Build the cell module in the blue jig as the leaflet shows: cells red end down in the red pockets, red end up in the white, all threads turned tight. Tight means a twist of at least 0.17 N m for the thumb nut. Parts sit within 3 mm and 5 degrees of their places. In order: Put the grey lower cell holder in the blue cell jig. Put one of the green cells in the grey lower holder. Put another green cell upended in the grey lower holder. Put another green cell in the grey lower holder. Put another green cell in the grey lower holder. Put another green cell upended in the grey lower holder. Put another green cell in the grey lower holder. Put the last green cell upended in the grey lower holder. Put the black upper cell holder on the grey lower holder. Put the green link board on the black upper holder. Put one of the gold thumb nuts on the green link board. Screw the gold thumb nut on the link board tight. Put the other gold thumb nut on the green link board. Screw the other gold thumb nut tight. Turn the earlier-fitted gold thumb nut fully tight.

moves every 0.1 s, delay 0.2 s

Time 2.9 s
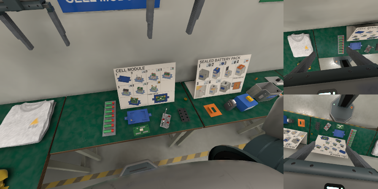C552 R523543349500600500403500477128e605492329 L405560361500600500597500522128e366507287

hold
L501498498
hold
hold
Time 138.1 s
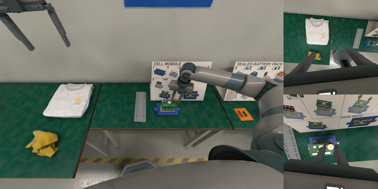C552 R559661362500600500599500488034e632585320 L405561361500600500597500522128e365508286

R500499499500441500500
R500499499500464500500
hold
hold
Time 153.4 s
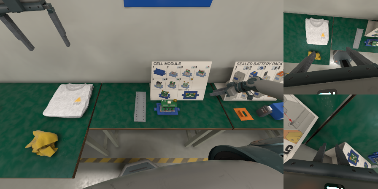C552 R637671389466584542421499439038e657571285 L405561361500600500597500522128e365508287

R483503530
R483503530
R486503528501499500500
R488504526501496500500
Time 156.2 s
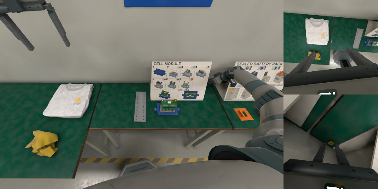C552 R632678419466584542422499438038e635593312 L405561361500600500597500522128e365508286

hold
R499501499
hold
hold
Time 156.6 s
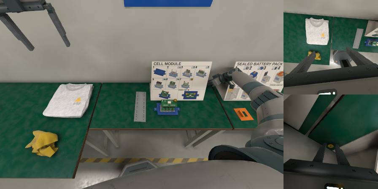C552 R632681419466584543421499439038e633595313 L405561361500600500597500522128e365508286

hold
R499498498500500500462
hold
hold
hold
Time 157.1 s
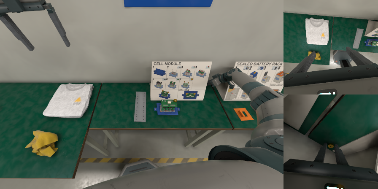C552 R632681419466584543421499439024e633595313 L405561361500600500597500522128e365508286

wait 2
R498492499501498499500
R496486497501496499500
R492484493500493500500
R489486488500492500500
R489488483e514491488
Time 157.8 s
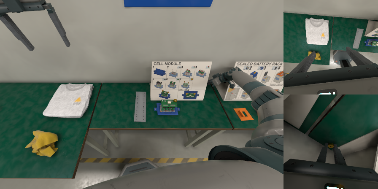C553 R631679419466584542422500437024e634594312 L405561361500600500597500522128e365508286

R492490478500499500500e521488479
R496490473500504501500
R499490470500506501500
R503490468500506501500
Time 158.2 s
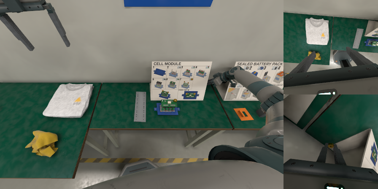C553 R628675414464584540426501432024e640591307 L405561361500600500597500522128e365508286

R506490466500504501500
R510490464500503501500
R513490463
R517489461
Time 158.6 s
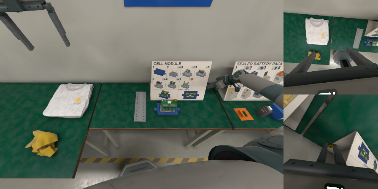C552 R629672404466584543422500438024e650583296 L405561361500600500597500522128e365508287

R519488460
R512486455500498500500
R499484452500495500500
R476481452500492500500
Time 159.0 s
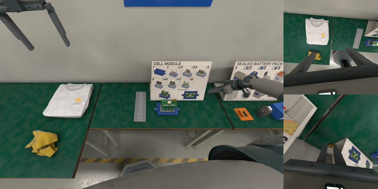C552 R635669390467584544421500439024e657571286 L405561361500600500597500522128e365508287

R456480455499488500500
R439479463499485500500
R431478473499482500500
R427478483500480501500
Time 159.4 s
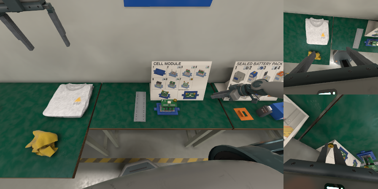C552 R629663374464584541426501433024e661552281 L405561361500600500597500522128e365508287

R426479489500479501500
R426481493500478501500
R425483496500478500500
R425486497500479500500e489558517
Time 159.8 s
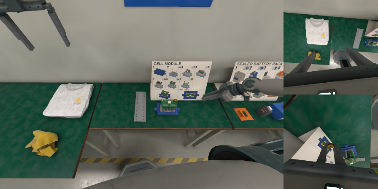C552 R605656366455584531443500418024e661550281 L405561361500600500597500522128e365508287

R425488497500480500500
R424490497500481500500
R424492496500482501500
R424493495501484501500
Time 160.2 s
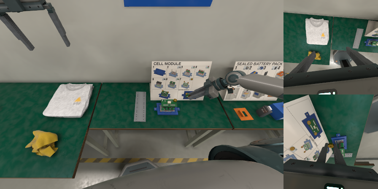C552 R578651365449584518467500406024e658568286 L405561361500600500597500522128e365508287

R426495494501486501500
R432499493501489500500
R442505493500491500500
R462511495
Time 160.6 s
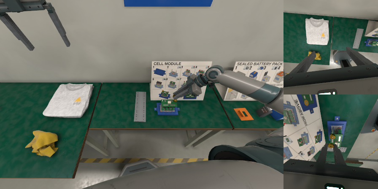C552 R555649364446584508485500401024e647588297 L405561361500600500597500522128e365508287

R481516497
R495512498
R500507498
hold
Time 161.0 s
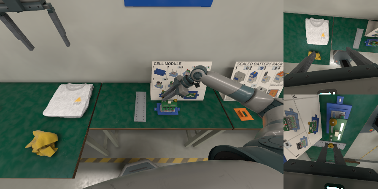C552 R536653362445584503495500400024e638598305 L405561361500600500597500522128e366508286

hold
hold
hold
hold
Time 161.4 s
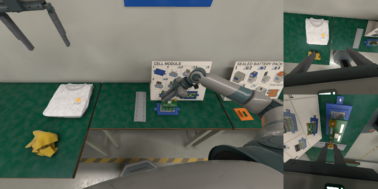C552 R536655362445584503495500400024e637599304 L405561361500600500597500522128e365508287

hold
R500499500
hold
hold
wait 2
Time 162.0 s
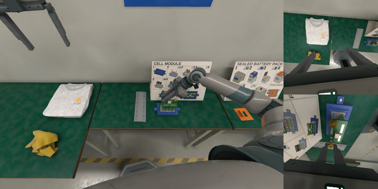C552 R536655362445584503495500400024e637599305 L405561361500600500597500522128e365508287

R499499499501500500500
R499500499501500501500
R499502499
R500504499501500501500
R500505499
R500505498
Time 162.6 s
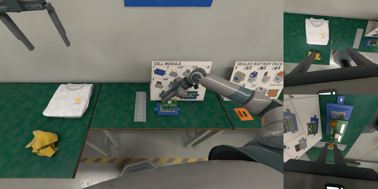C552 R535655362445583503495501400024e638599304 L405561361500600500597500522128e365508287

R500505498
R500505498
R500505499
R500504499
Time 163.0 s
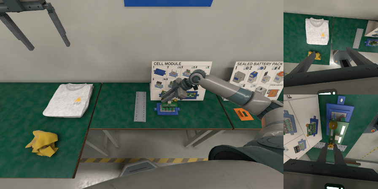C552 R535657362444583504495502400024e638600303 L405561361500600500597500522128e365508287

R500503499
R500499499
hold
hold
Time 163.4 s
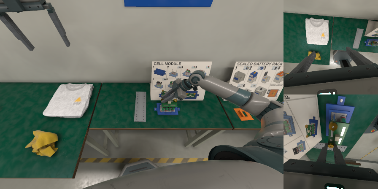C552 R535659362444583504495501400024e637601303 L405561361500600500597500522128e365508287

hold
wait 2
R500499499500500500512
hold
hold
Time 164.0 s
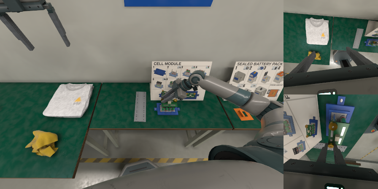C552 R535659362444583504495501400024e637601303 L405561361500600500597500522128e365508287

hold
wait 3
R500499498500500495500
R500500498499499488500
R500500499499496482500
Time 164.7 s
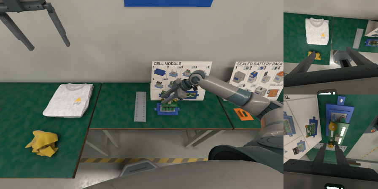C552 R536659362444583504495501400036e637601303 L405561361500600500597500522128e365508287

R501500499499490479500
R501500500500483478500
R501500500502475478500
R501500499504466479500
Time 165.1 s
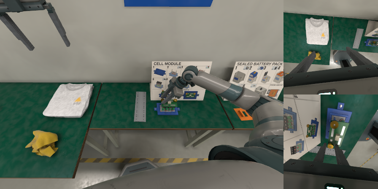C552 R536659362463593499503501400036e631601311 L405561361500600500597500522128e365508287

R502500499506458481500
R502500499508450484500
R501500499508444488500
R501500499507439492500
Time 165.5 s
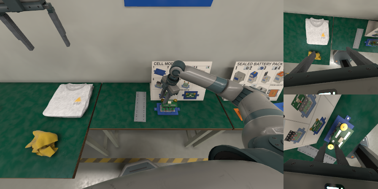C552 R536660362488599495545501411036e620600323 L405561361500600500597500522128e366508286

R501500499505435496500
R501500499503433499500
R500499499501432500500
R500499499500432500500
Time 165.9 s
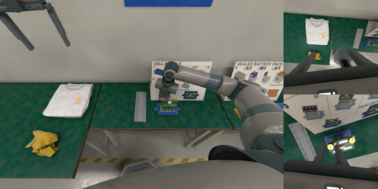C552 R537660362500600500594500467036e615596329 L405561361500600500597500522128e366508286

R500499499500433500500
R500499499500437500500
R500499499500442500500
R500498499500457500500
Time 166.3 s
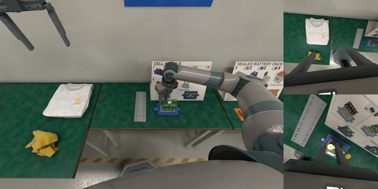C552 R537660362500600500588500548036e616591331 L405561361500600500597500522128e366508286

hold
R500499499500492500500
hold
hold
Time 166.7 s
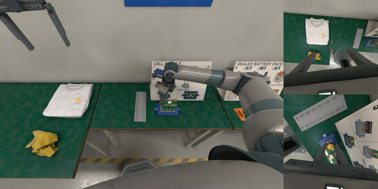C552 R537660362500600500557500582036e617588333 L405561361500600500597500522128e366508286

R500499499500500500464
hold
R499499499
hold
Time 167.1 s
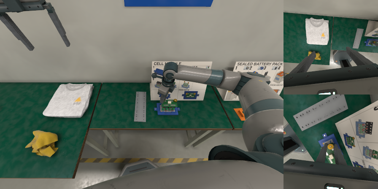C552 R537660362500600500555500583024e617588333 L405561361500600500597500522128e366508286

R499499499500504500500
R499499499500523501500
R499500499500544501500
R499500499500559501500
R500500499500564500500
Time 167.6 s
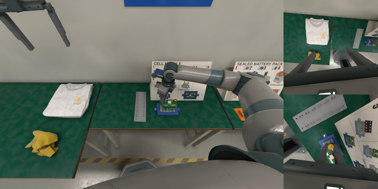C552 R536660362500600500558500581024e616588333 L405561361500600500597500522128e365508286

R500500499500565500500
R500500499500565500500
R500500499501565500500
R500500499501566500500
